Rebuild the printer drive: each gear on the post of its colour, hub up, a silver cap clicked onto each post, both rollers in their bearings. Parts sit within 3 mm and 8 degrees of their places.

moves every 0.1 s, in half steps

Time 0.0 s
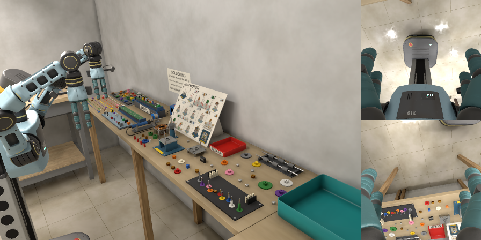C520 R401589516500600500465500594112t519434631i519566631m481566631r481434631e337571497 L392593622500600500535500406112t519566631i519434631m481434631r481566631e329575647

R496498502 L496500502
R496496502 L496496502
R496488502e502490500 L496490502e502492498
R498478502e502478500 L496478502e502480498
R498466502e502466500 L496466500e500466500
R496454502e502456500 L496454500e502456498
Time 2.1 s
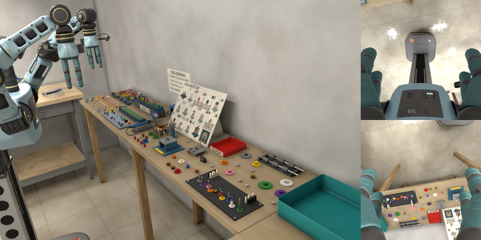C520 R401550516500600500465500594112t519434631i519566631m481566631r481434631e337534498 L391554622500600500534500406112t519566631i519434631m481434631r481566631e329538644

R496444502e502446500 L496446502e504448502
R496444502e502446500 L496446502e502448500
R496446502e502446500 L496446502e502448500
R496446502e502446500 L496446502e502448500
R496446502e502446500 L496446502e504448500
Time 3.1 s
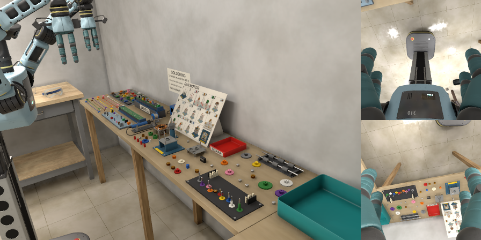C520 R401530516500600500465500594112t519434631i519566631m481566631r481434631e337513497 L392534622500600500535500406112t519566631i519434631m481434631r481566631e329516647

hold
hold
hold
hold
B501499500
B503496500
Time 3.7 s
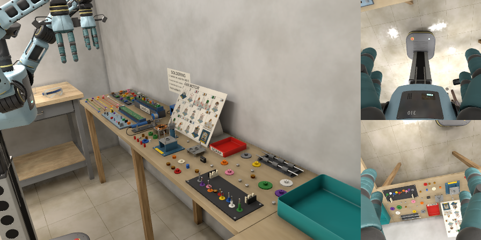C520 R401530516500600500465500594112t519434631i519566631m481566631r481434631e337512497 L392534622500600500534500406112t519566631i519434631m481434631r481566631e330516647

B506492501
B510487502
B514481502
B517476502
B520472503
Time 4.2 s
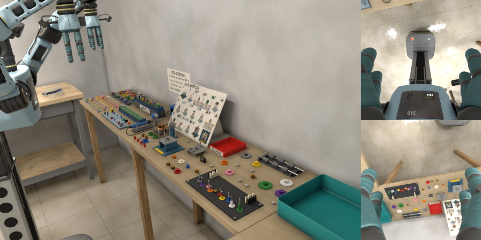C520 R409530512500600500465500594112t519434631i519566631m481566631r481434631e346512492 L399534618500600500535500406112t519566631i519434631m481434631r481566631e338516642

B524468503
B527464504
B530460504
B533456505
B535453505
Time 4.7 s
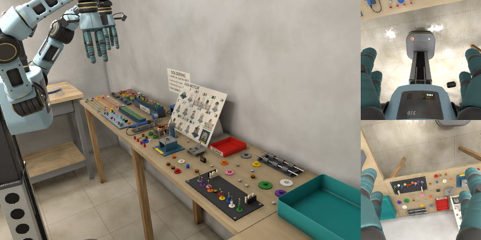C520 R429530501500600500464500593112t519434631i519566631m481566631r481434631e368512479 L417534607500600500536500407112t519566631i519434631m481434631r481566631e358516629

B537450505
B539447505
B541445505
B542443506
B543442506
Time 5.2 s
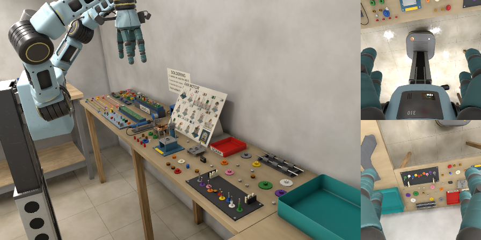C520 R460530485500600500462500592112t519434631i519566631m481566631r481434631e400512461 L447534590500600500538500408112t519566631i519434631m481434631r481566631e387516611

B544441506
B544441506
B544441506
B544441506
B544441506
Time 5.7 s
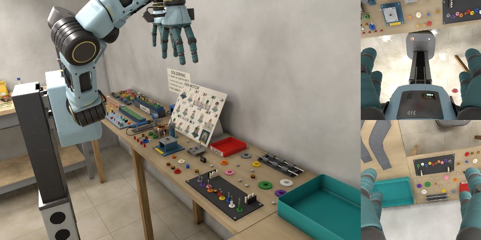C520 R499530465500600500460500591112t519434631i519566631m481566631r481434631e436512442 L483534570500600500540500409112t519566631i519434631m481434631r481566631e420516592

L496500502 B543443506
B542445506
B540446506
B538448505
B536452505
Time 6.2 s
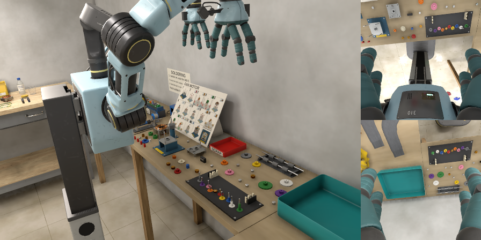C520 R533530450500600500457500591112t519434631i519566631m481566631r481434631e471512425 L515534554500600500542500409112t519566631i519434631m481434631r481566631e451516574

B533455504
B531458504
B528462504
B525466504
B522470503
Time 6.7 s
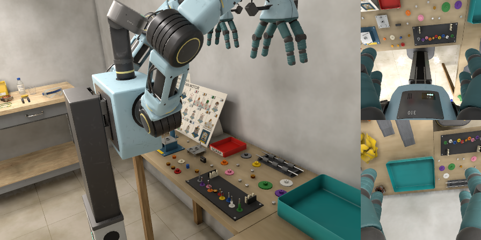C520 R558530439500600500456500590112t519434631i519566631m481566631r481434631e496512413 L538534543500600500544500410112t519566631i519434631m481434631r481566631e473516562

B519475503
B515480502
B512484502
B508489501
B504494500
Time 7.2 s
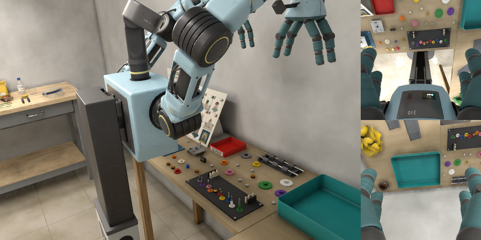C520 R570530434500600500455500590112t519434631i519566631m481566631r481434631e508512408 L549534538500600500544500410112t519566631i519434631m481434631r481566631e484516557

hold
hold
hold
hold
hold
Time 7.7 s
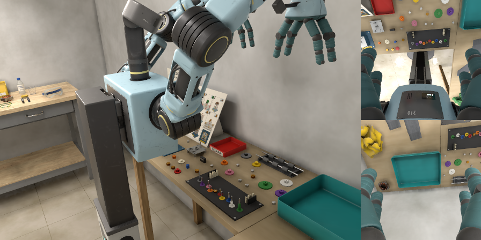C520 R570529434500600500456500590112t519434631i519566631m481566631r481434631e508512408 L549533538500600500544500410112t519566631i519434631m481434631r481566631e485516556

hold
hold
hold
hold
E509507
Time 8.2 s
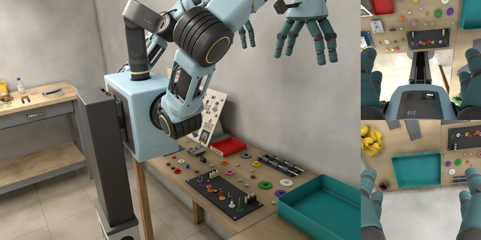C520 R570530434500600500456500590112t519434631i519566631m481566631r481434631e508512408 L550534538500600500544500410112t519566631i519434631m481434631r481566631e485516556

E532527
E564553
E591575
E601583
E590574
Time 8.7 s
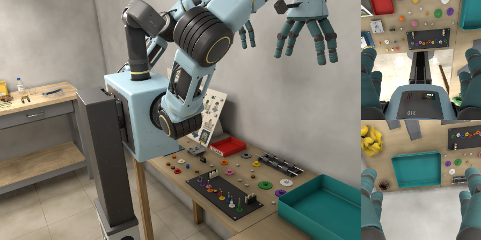C520 R570530434500600500456500590112t519434631i519566631m481566631r481434631e508512408 L550534538500600500544500410112t519566631i519434631m481434631r481566631e485516556

E560550
hold
hold
hold
hold
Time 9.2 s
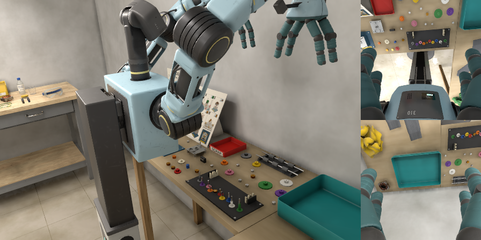C520 R570530434500600500456500590112t519434631i519566631m481566631r481434631e508512408 L550534538500600500544500410112t519566631i519434631m481434631r481566631e485516556

hold
hold
L493518505500502500500t500495500i500505500m500505500r500495500
L491538511500506500500t500488500i500512500m500512500r500488500
L487572520500512500500t500488500i500512500m500512500r500488500
L483596528500516500500t500489500i500511500m500511500r500489500
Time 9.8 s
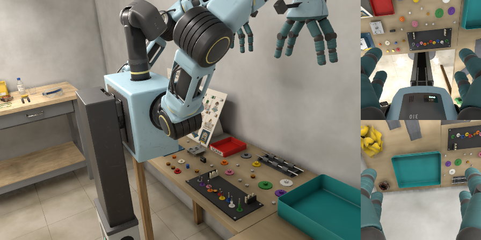C520 R570530433500600500456500590112t519434631i519566631m481566631r481434631e508512408 L549539539499600500542501409096t519556631i519443631m481443631r481557631e483515562

L480618532498518499500t500489500i500511500m500511500r500489500
L478628534498520499500t500489500i500511500m500511500r500489500e470508580
L477632533498520499500t500489500i500511500m500511500r500489500e474514571
L477634533500522500500t500489500i500511500m500511500r500489500e482520565
L477634533500522500500t500489500i500511500m500511500r500489500e489526560
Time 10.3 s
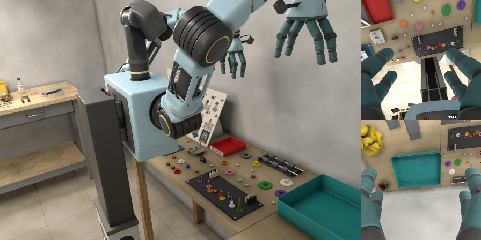C520 R570530434500600500456500590112t519434631i519566631m481566631r481434631e508512408 L546565546500600500529500404065t519540631i519458631m481458631r481542631e477516578

L477632533500522500500t500488500i500511500m500511500r500489500e495530555
L478634534500522500500t500488500i500512500m500512500r500488500e499534550
L478632534500522500500t500488500i500512500m500512500r500488500e502538545
L478634534498520499500t500494500i500513500m500513500r500487500e505540542
L478634534498520499500t500494500i500506500m500506500r500494500e509542537
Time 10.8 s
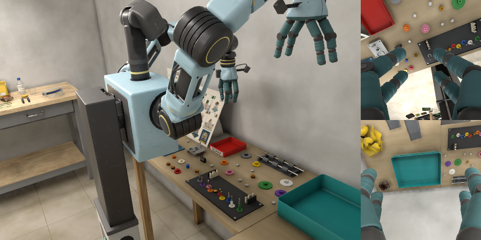C520 R570530434500600500456500590112t519434631i519566631m481566631r481434631e508512408 L542594552500600500513500401031t519523631i519475632m481475632r481525632e476523588

L478632534498520499500i500506500m500506500r500494500e511542534
L478632534500522500500t500495498i500506498m500506498r500494498e517550534
L478632534500522500500t500490496i500514495m500514495r500486495e519566540
L480634532500522500500t500499500i500502500m500502500r500498500e517580546
L480634532501522498500t500502501i500498501m500498501r500502501e513590548
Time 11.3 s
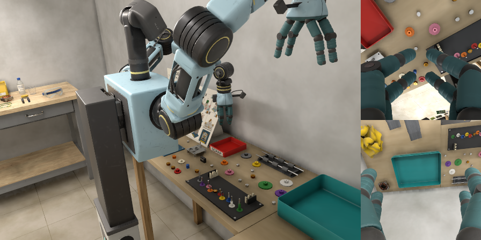C520 R570530434500600500456500590112t519434631i519566631m481566631r481434631e508512408 L538622559499600500498500400011t519514629i519487629m481487629r481513629e479535596

L478634534500522497500e511598544
L478634534500520497500e506604541
L478632534501520498500e504602534
L480630532501520498500e503602525
L482622529501518498500e502594517
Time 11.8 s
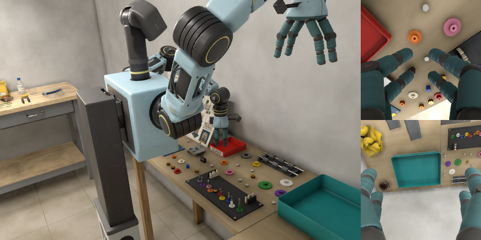C520 R570530434500600500455500590112t519434631i519566631m481566631r481434631e508512407 L535650566500600500483500401020t519518631i519482631m481482631r481518631e481556604

L487602523501514498500
L492576514
L495544506
hold
L497504500498500499500
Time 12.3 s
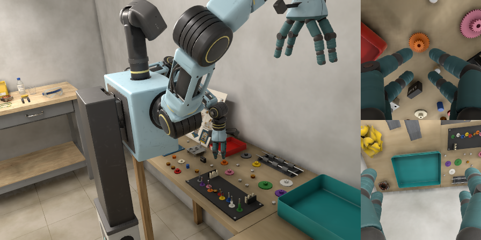C520 R570530434500600500456500590112t519434631i519566631m481566631r481434631e508512407 L533665569500600500477500403020t519518631i519482631m481482631r481518631e482566605

hold
hold
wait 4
L497498500
hold
hold
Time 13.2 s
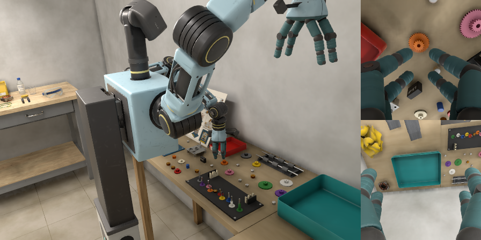C520 R570530434500600500456500590112t519434631i519566631m481566631r481434631e508512407 L533665569500600500477500403020t519518631i519482631m481482631r481518631e481566605

L498508503
L499520507e496522502
L499530507e500534500
L499534504e501534498
L498532503e502528497
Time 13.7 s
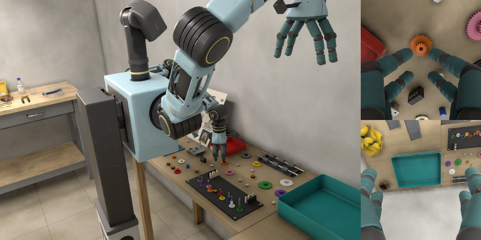C520 R570530434500600500456500590112t519434631i519566631m481566631r481434631e508512408 L533669570500600500477500403020t519518631i519482631m481482631r481518631e481570606

L497526500
hold
hold
hold
Lt500496500i500505500m500505500r500495500
hold
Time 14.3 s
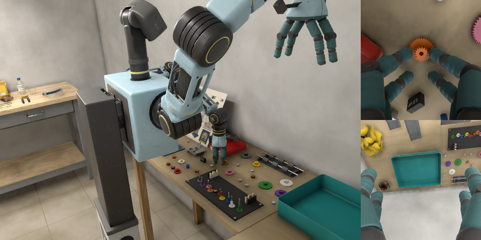C520 R570530434500600500456500590112t519434631i519566631m481566631r481434631e508512407 L533672570500600500477500403019t519517631i519482631m481482631r481518631e482573605

Lt500496500
Li500504499m500504499r500496499
Lt500497499i500506498m500505498r500495498
Lm500505498
Lt500496499i500507498m500505499r500495499
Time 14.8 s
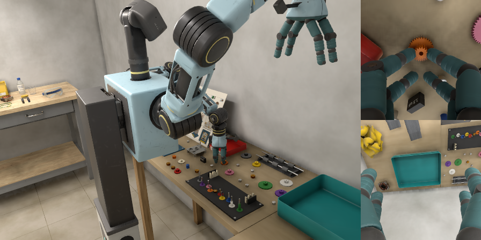C520 R570530434500600500456500590112t519434631i519566631m481566631r481434631e508512408 L533672570500600500477500403012t519514631i519486631m481489630r481511630e482573605

Li500506498m500503499r500497499
Lt500496499
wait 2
L497484500
L497466500
L497438495
